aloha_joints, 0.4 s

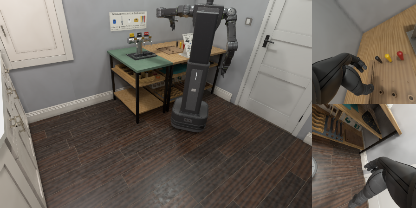R joints -40 13 0 83 1 -11 -2, 162 -298 661, -7 -19 -98, 99 13 -10, 81, tips 13 -10 103, 18 89 104, 3 90 105, -11 90 102, -24 88 86. L joints 56 76 -67 97 66 -46 24, 532 415 1047, 0 0 -100, -100 5 0, 40, tips 13 -13 104, 20 -66 105, 5 -66 105, -9 -34 56, -18 -33 50. Torso joints 863. Base. Camera -1977 -22 1515, 81 20 -55, 27 -96 5
[0.977, 1.330, -1.176, 1.699, 1.158, -0.799, 0.426, 0.50, 0.013, -0.013, 0.104, 0.020, -0.066, 0.105, 0.005, -0.066, 0.105, -0.009, -0.034, 0.056, -0.018, -0.033, 0.050, -0.692, 0.224, 0.001, 1.453, 0.022, -0.200, -0.029, 1.00, 0.013, -0.010, 0.103, 0.018, 0.089, 0.104, 0.003, 0.090, 0.105, -0.011, 0.090, 0.102, -0.024, 0.088, 0.086, 0.863, 0.000, 0.000, 0.000]

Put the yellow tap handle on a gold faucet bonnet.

[0.972, 1.348, -1.176, 1.715, 1.160, -0.790, 0.430, 0.49, 0.013, -0.013, 0.104, 0.020, -0.065, 0.105, 0.005, -0.065, 0.106, -0.009, -0.034, 0.056, -0.018, -0.033, 0.050, -0.702, 0.217, 0.006, 1.460, 0.016, -0.193, -0.031, 1.00, 0.013, -0.010, 0.103, 0.018, 0.089, 0.104, 0.003, 0.090, 0.105, -0.011, 0.090, 0.102, -0.024, 0.088, 0.086, 0.863, 0.040, -0.011, -0.138]
